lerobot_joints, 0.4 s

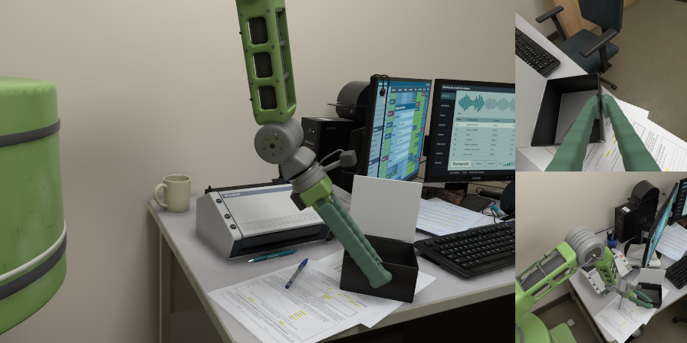R joints 85 71 95 -129 31 -11, 4 -709 53, -35 -55 -76, -80 60 -6, 2. Torso joints 116. Camera -549 -178 419, 88 -42 -24, -41 -91 6
{"j1.pos": 85.0, "j2.pos": 70.9, "j3.pos": 95.3, "j4.pos": -128.5, "j5.pos": 30.7, "j6.pos": -11.3, "grip.pos": 1, "t1.pos": 116.1}

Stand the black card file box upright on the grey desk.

{"j1.pos": 85.0, "j2.pos": 71.0, "j3.pos": 95.4, "j4.pos": -129.0, "j5.pos": 30.8, "j6.pos": -10.7, "grip.pos": 17, "t1.pos": 116.1}
